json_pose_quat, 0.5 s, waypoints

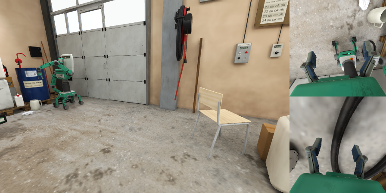R -100 -382 65, 1 1 -100, 0 -100 -1, 83. L 544 45 786, 0 0 -100, 0 -100 0, 116. Base. Camera 2038 3124 1068, -89 -39 -25, -40 92 0
{"right": {"position": [-0.100, -0.382, 0.065], "rotation": [0.003, -1.000, 0.001, -0.003], "gripper": 0.083}, "left": {"position": [0.544, 0.045, 0.786], "rotation": [0.001, -1.000, 0.000, 0.001], "gripper": 0.116}, "base": [0.000, 0.000, 0.000]}

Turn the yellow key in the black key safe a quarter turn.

{"right": {"position": [-0.101, -0.382, 0.019], "rotation": [0.001, -1.000, 0.003, -0.002]}, "left": {"rotation": [0.000, -1.000, 0.000, 0.000]}}
